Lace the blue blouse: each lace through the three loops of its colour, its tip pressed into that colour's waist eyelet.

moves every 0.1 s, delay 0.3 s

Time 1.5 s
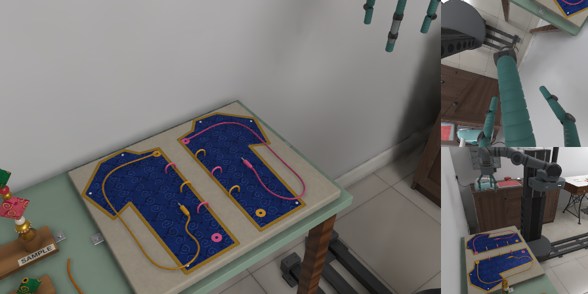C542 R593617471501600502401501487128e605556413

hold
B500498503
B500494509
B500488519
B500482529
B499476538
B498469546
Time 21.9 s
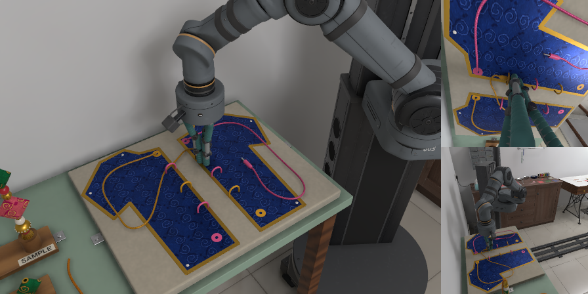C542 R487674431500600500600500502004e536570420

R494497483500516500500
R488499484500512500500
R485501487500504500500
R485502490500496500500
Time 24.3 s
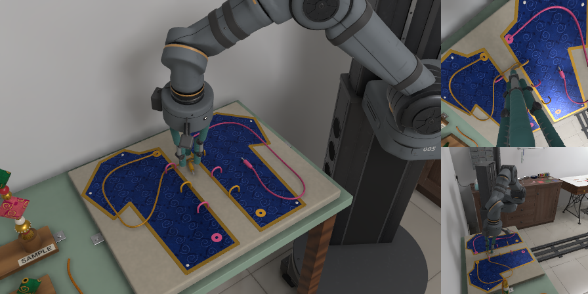C542 R478667425493598516569493572022e536567411

hold
R500500501500500500500
hold
R500500500
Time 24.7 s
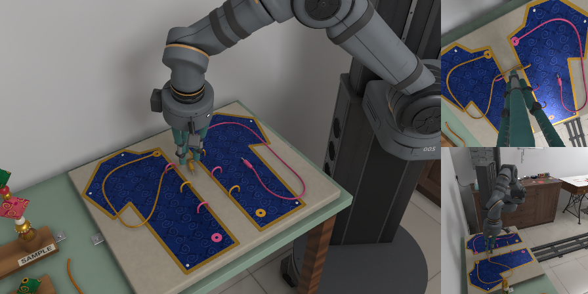C542 R478666426492598518561491578022e536567411

R500500500
R500503504500503499500
R500507507500506499500
R499513506500505500500
R500517503500503500500
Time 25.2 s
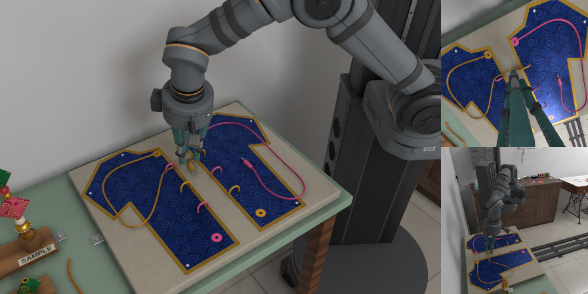C542 R478666426492598518561491578022e536567411

R501514501
R500508501500500500486
hold
R500501500
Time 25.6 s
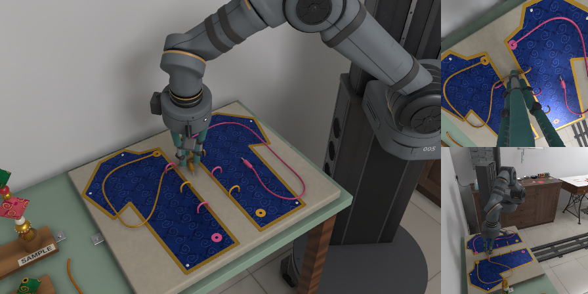C542 R478672429495598518567490574022e533570412

hold
hold
hold
R500500500500501500495
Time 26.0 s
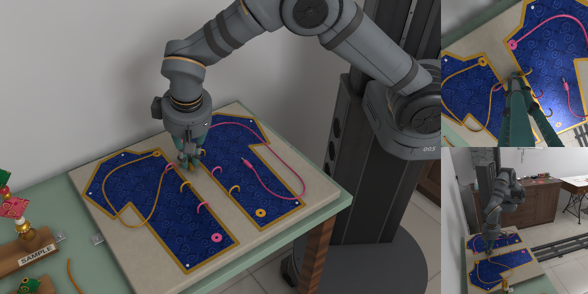C542 R478673429494598518566490574013e533571412

R500498497500504500500
R498496493500506500500
R496496486500507500500
R494499481
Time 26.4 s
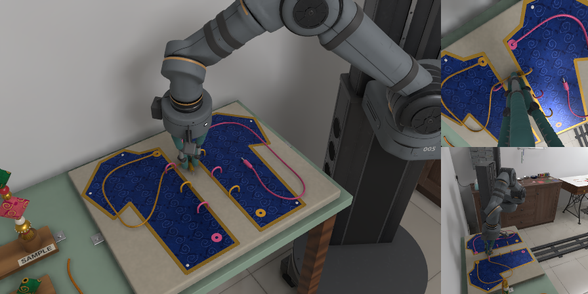C542 R478673429494598518567490573012e533571412

R493501480500494500500
R493502481500484500500
R495502483500478501500
R497502484499476501500
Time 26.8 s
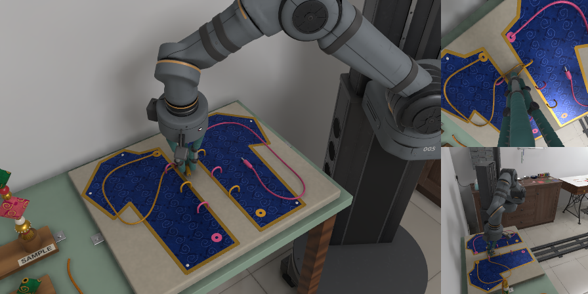C542 R477672423496598518573490568012e531572409

R499501488499481500500
R500501492500487500500
R500501496
R500500499500498500510
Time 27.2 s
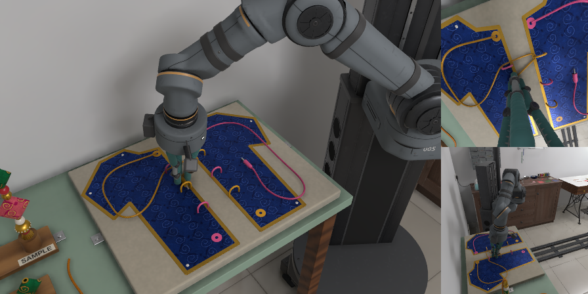C542 R474673416490598516550490586012e533571406

R500500500500500500506
hold
hold
R500499500
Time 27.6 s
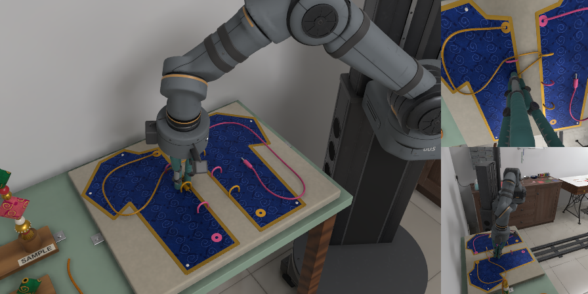C542 R474673413488598515539490592016e533571405

R499495501498501499500
R499490501497503498500
R499487501496511499500
R500488499495519500500
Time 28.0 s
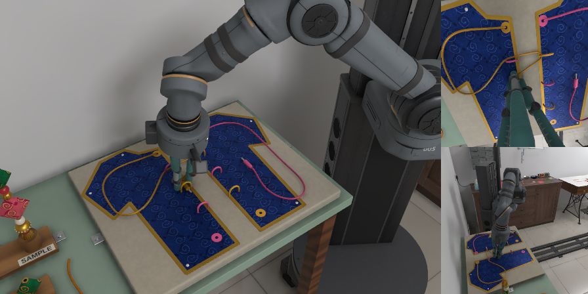C542 R475673413489598515539490591018e533570405

R500492499497520501500
R500495500498516501500
R500498500499510501500
hold
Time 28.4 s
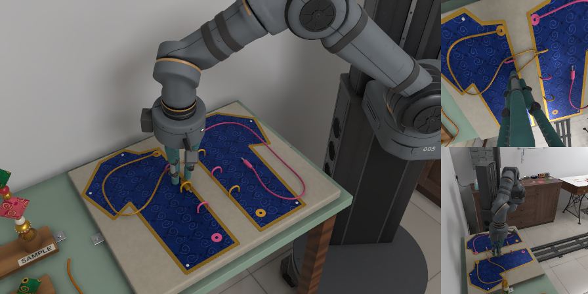C542 R474668414492599511557496582018e533569407

R500500500500501500500
hold
hold
R503500498499506500496
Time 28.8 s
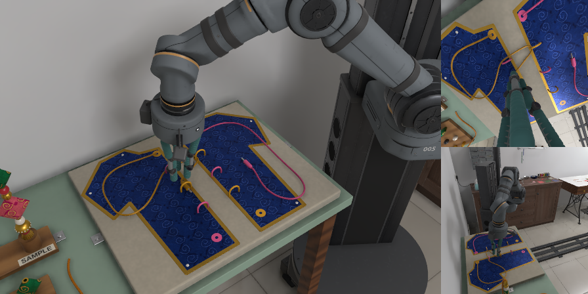C542 R474667414492599511566497575018e533569407

R505500495498513500500
R507500492496520500500
R509500489495526499500
R510500488494529498500
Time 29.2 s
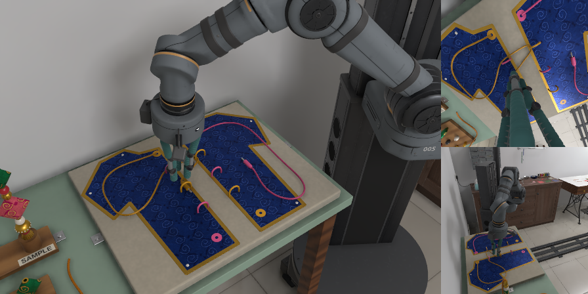C542 R475667413493599510571498570017e534569407

R510501488495528498500
R508504490496525498500
R507507492497521498500
R503513496498513499500
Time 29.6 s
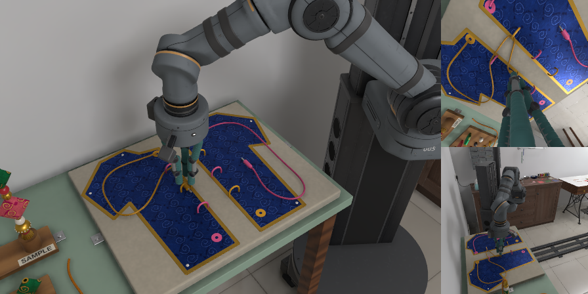C542 R478667409497600505590501543014e534569406

R500517500
R500514501
R500508501500500500486
hold
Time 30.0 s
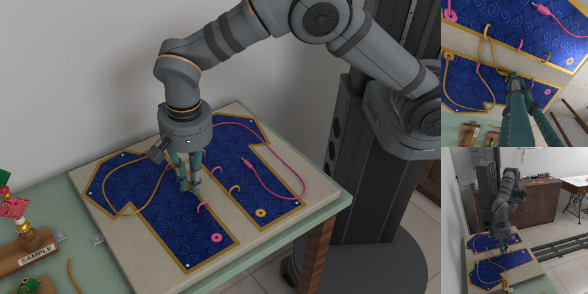C542 R481670406500600501599500514014e534571406

hold
hold
R499500500
hold
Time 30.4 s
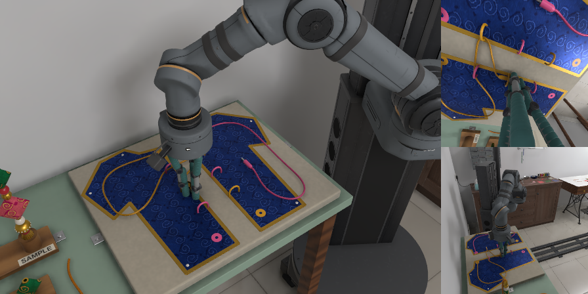C542 R481674406500600501599500513006e533573406

R500500499
R503499496500499500500
R506497492500497500500
R510496491500491500500
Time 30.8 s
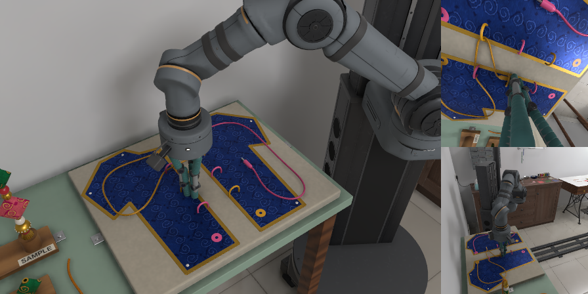C542 R481674406500600501599500513004e533573406

R514497492500485500500
R517497498500484500500
R519498504500488500500
R518500509500496500500
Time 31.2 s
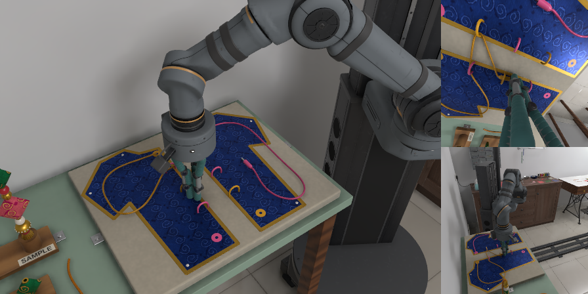C542 R484673403500600501597500522003e536571404

R516502510500503499500
R508503507500507499500
R500504503500507499510
R498503501500504500508
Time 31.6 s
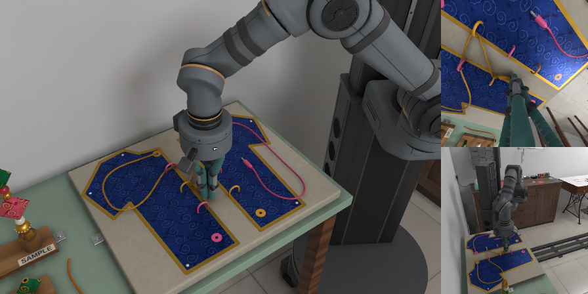C542 R492673405499600500594501535003e542567405

hold
hold
R500500500500499500508
R500498500501494500500
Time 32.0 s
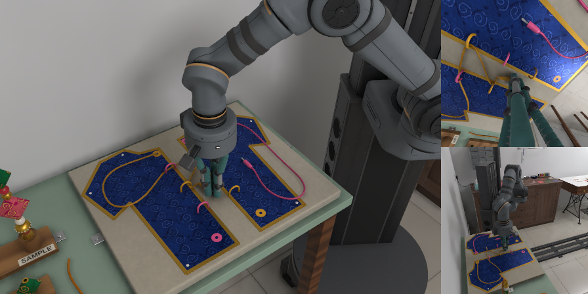C542 R492674406500600500596500528014e542567405

R500494500502488501500
R500491500503481502500
R498490501504475503500
R496491503504472503500
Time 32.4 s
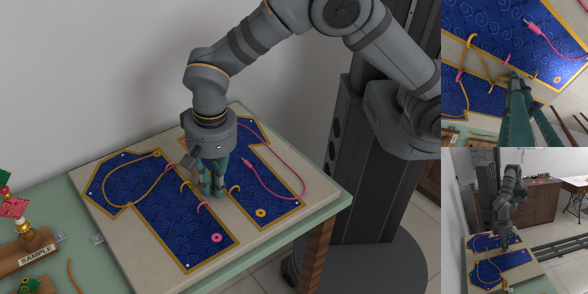C542 R492674407499600501595500531018e542567405

R494493505505472502500
R493495506505473501500
R493495506506473501500
R493495506506473501500
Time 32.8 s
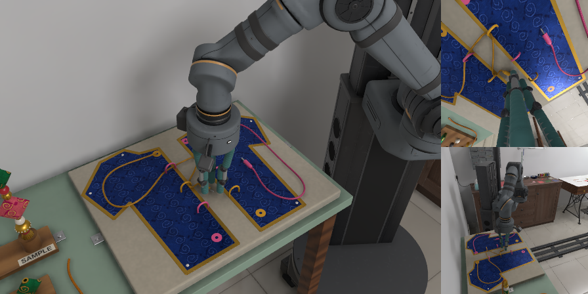C542 R492670407494600505579501562022e545564404

R493495506506474501500
R494497504505479500500
R496498503504486500500
R498498502502492500500
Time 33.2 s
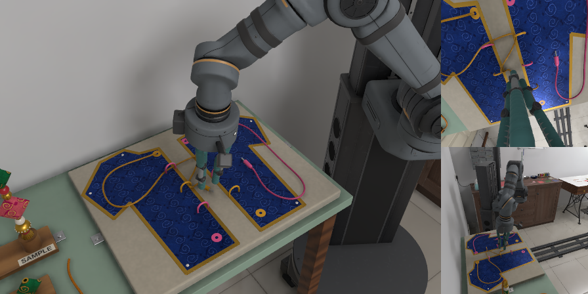C542 R488667410489599511543495590022e546562403

hold
R500500500500499500500
hold
R500500500
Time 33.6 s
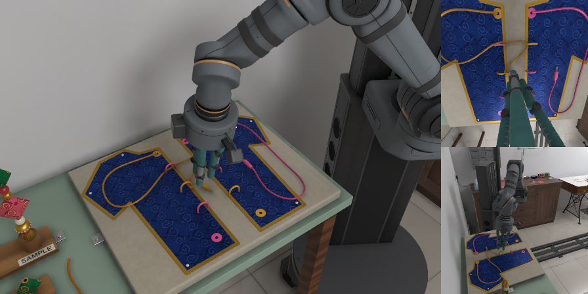C542 R487666411486598513525490596022e546562403

hold
hold
R498502502500496500500
R495505503500492500500
R496512502500492500500
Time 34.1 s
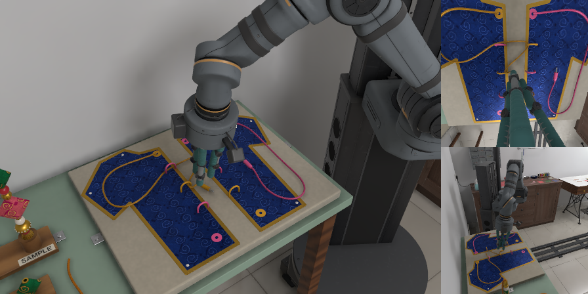C542 R487666411486598513524490597022e546562403

R497517501500494500500
R499515500
R500509500500499501486
R500504500
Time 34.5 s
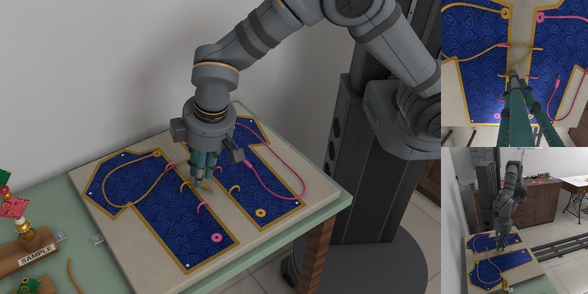C542 R485671412485598512514490599022e544564404

hold
hold
hold
hold
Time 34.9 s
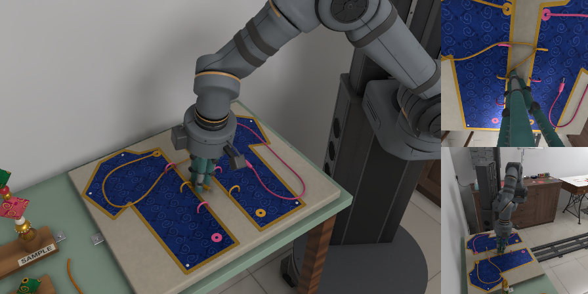C542 R485673412484598512513490599013e543565404

R501500500500500500495
R504498500500498500500
R507496500500496500500
R514496499
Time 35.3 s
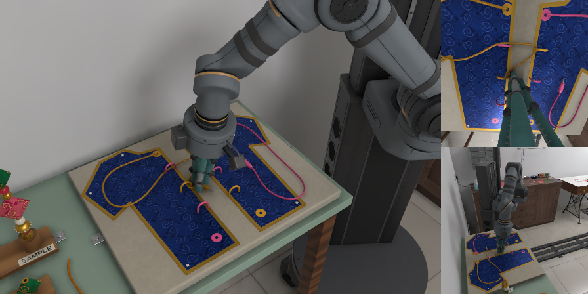C542 R485673412484598512513490599012e543565404

R521498498
R523501498500507499500
R521502499500516499500
R518503498501522499500
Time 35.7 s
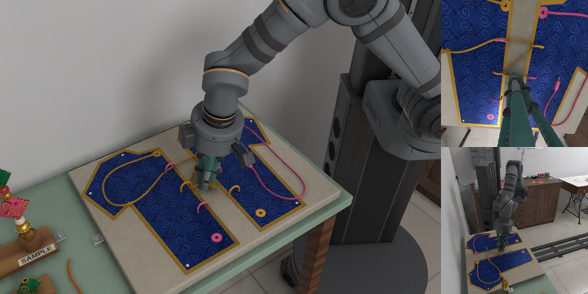C542 R489672412483598511510490599012e546563404

R516502497501524499500
R512501497501520500500
R508501498500513500500
R504501499500506500500
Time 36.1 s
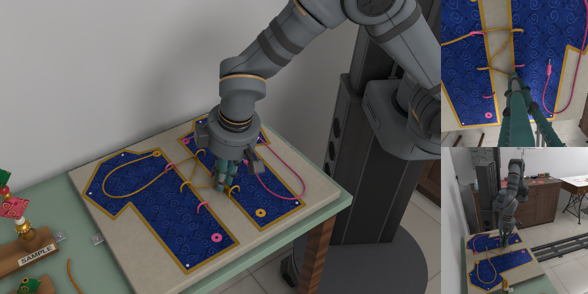C542 R499673411488598515538490592012e552562401

R501500499500502500510
R500500499500500500506
hold
hold
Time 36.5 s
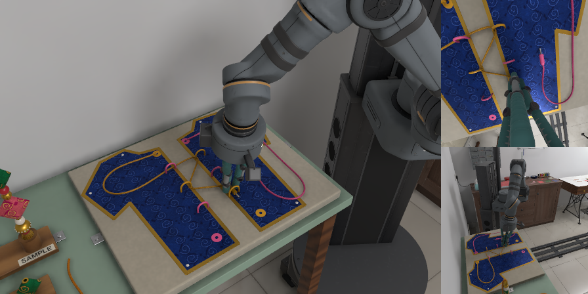C542 R501673410490598517549490586013e553562400

R499499500
R499495501498501499500
R500491501496503499500
R500488500496510499500
R500488500496517500500
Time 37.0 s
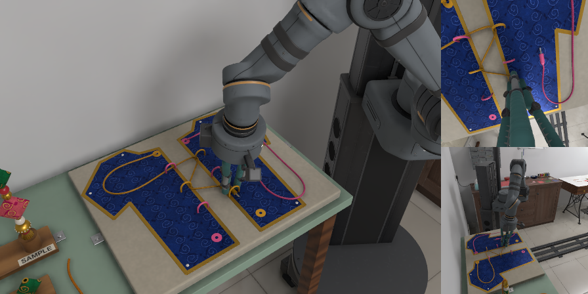C542 R501673410490598517549490587018e553561400

R499491500497517501500
R500495501498515502500
R500498500499509501500
R500499499500504501500
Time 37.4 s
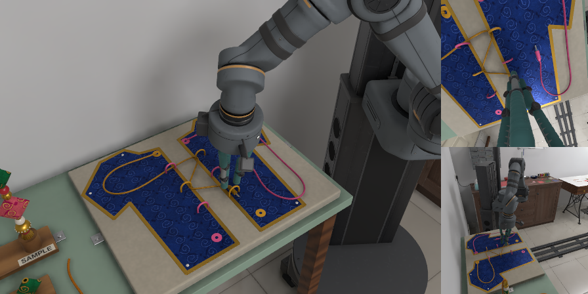C542 R501668410493599512563495577018e553560402

hold
hold
hold
R502500498499506499496
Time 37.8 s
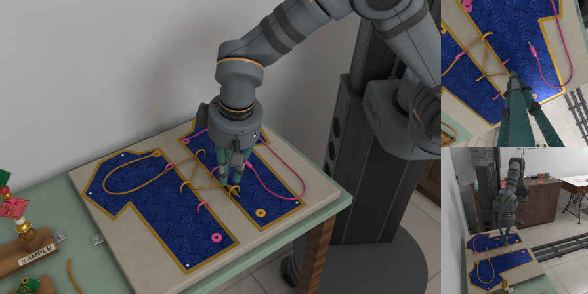C542 R501667410493599512572497569018e554559402

R504500494497513499500
R506499491495519500500
R508499489494524500500
R509499487494527499500
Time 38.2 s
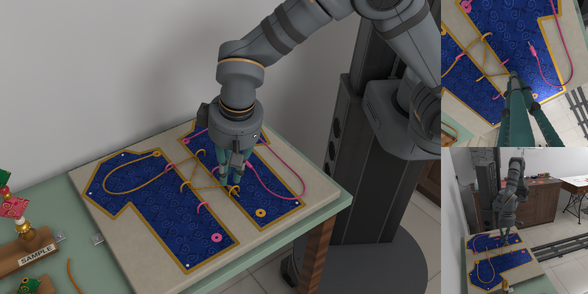C542 R501667410493599511575497567017e554560402

R508500487495527498500
R507504489496523498500
R505509492496518498500
R503513496498510499500
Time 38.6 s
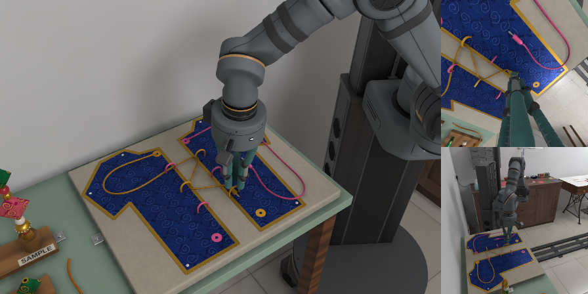C542 R505666404497600504594501533014e555560402

R500516500
R499513501500500500500
R500507501499500500486
R500503501
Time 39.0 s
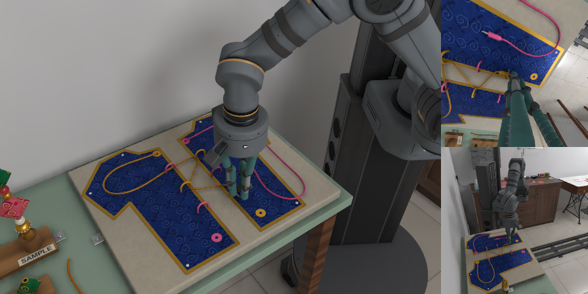C542 R507671402500600500599500512014e553562402

R500501501500500500500
R500500500
hold
hold
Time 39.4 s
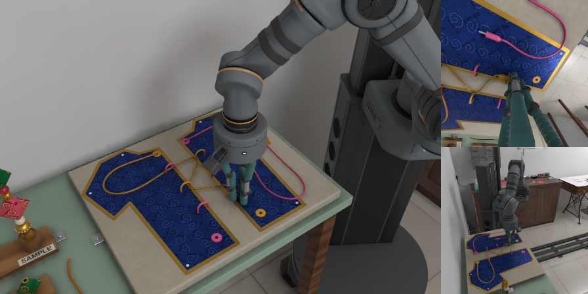C542 R507674402500600500599500511010e552563402

hold
hold
R500500499
R502499495500502500500
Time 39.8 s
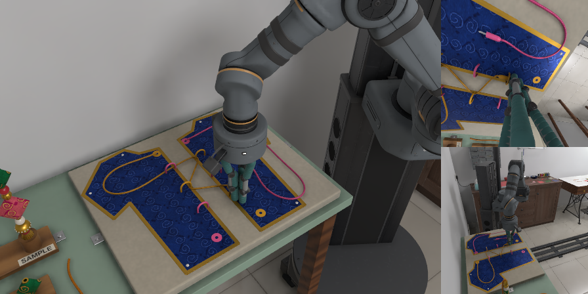C542 R507674402500600500599500511004e552563402

R504497490500506500500
R505496486500513500500
R504497483500520500500
R501498482500526500500
